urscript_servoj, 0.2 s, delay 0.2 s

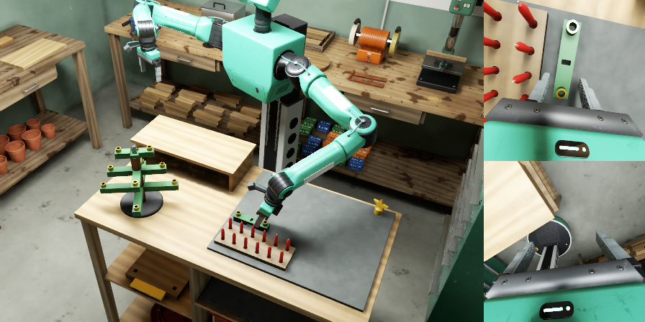R joints 108 62 -91 122 -74 98 -118, 462 -279 317, 0 0 -100, 0 -100 0, 110. L joints 58 78 -74 91 -80 65 -62, 539 510 56, 11 -30 -95, -93 -35 0, 52. Torso joints 703. Base. Camera 1456 1347 1319, -54 -56 -62, -73 68 2
servoj([1.8878, 1.0760, -1.5828, 2.1324, -1.2998, 1.7139, -2.0663]) # right
rq_move(0) # right
servoj([1.0202, 1.3590, -1.2980, 1.5962, -1.3930, 1.1322, -1.0745]) # left
rq_move(134) # left
set_torso([0.703])
set_base([0.000, 0.000, 0.0000])

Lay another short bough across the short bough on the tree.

servoj([1.8914, 1.0751, -1.5805, 2.1308, -1.2954, 1.7178, -2.0660]) # right
servoj([1.0545, 1.3424, -1.3956, 1.5680, -1.3800, 1.0697, -1.0980]) # left
set_torso([0.701])
set_base([0.000, 0.000, 0.0001])
